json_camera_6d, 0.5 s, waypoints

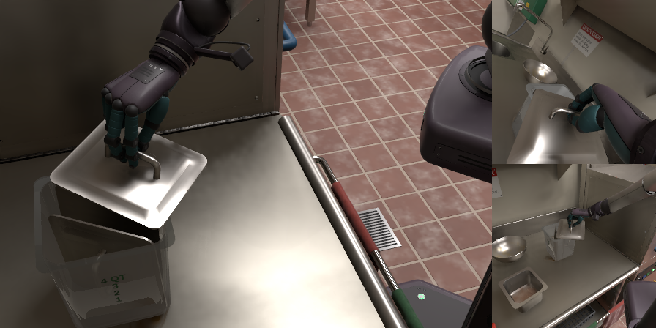R -162 -11 838, -25 89 38, -55 19 -81, 0, tips 15 42 123, 24 51 125, 6 52 124, -10 42 56, -22 42 51. Camera 784, 0 -74 -68
{"arm": {"position": [-0.162, -0.011, 0.838], "rotation": [0.797, 0.410, -0.443, -0.551, 0.194, -0.812], "gripper": 0.000, "thumb": [0.015, 0.042, 0.123], "index": [0.024, 0.051, 0.125], "middle": [0.006, 0.052, 0.124], "ring": [-0.010, 0.042, 0.056], "little": [-0.022, 0.042, 0.051]}}

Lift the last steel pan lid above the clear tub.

{"arm": {"position": [-0.154, 0.008, 0.842], "rotation": [0.821, 0.384, -0.422, -0.522, 0.205, -0.828], "gripper": 0.000, "thumb": [0.016, 0.052, 0.120], "index": [0.021, 0.044, 0.122], "middle": [0.006, 0.049, 0.122], "ring": [-0.011, 0.042, 0.056], "little": [-0.021, 0.041, 0.051]}}
